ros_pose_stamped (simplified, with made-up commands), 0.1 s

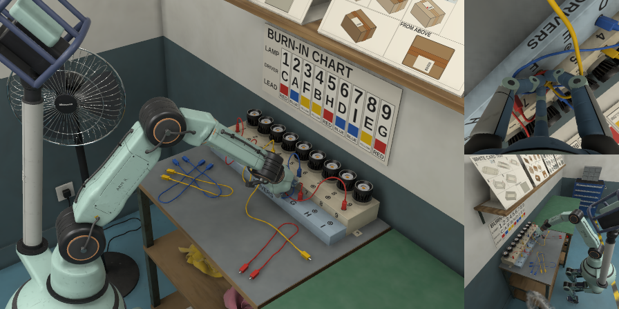R 622 -75 60, 58 30 -76, 67 34 66, 3, tips 0 -1 142, 12 7 146, -12 5 146. Base. Camera -354 -1086 1161, 49 65 -57, 80 -60 0
pose: {position: {x: 0.6221, y: -0.0750, z: 0.0604}, orientation: {x: 0.491, y: 0.798, z: 0.299, w: 0.182}}
gripper: {position: 0.0026}
thumb: {thumb_x: 0.0000, thumb_y: -0.0012, thumb_z: 0.1416}
index: {index_x: 0.0120, index_y: 0.0068, index_z: 0.1457}
middle: {middle_x: -0.0117, middle_y: 0.0055, middle_z: 0.1457}
base: {forward: 0.0000, left: 0.0000, turn_left: 0.000}

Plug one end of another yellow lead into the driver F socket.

pose: {position: {x: 0.6240, y: -0.0740, z: 0.0604}, orientation: {x: 0.491, y: 0.799, z: 0.297, w: 0.179}}
gripper: {position: 0.0064}
thumb: {thumb_x: 0.0000, thumb_y: 0.0079, thumb_z: 0.1357}
index: {index_x: -0.0108, index_y: -0.0062, index_z: 0.1305}
middle: {middle_x: 0.0116, middle_y: -0.0065, middle_z: 0.1304}
base: {forward: 0.0001, left: 0.0000, turn_left: 0.000}
